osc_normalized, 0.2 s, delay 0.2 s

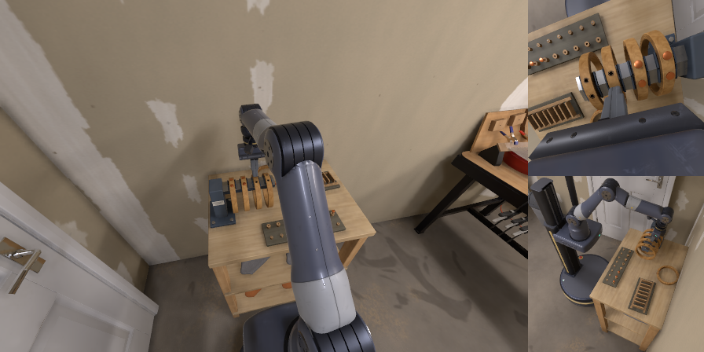R 596 77 192, -21 0 -98, -3 100 0, 0. Base. Head -10 43. Camera 23 140 711, 72 -12 -68, -17 -99 0

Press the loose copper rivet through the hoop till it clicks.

[-0.012, 0.001, -0.038, 0.000, 0.000, 0.000, 1.00, 0.000, 0.000, 0.000, 0.000, 0.000]
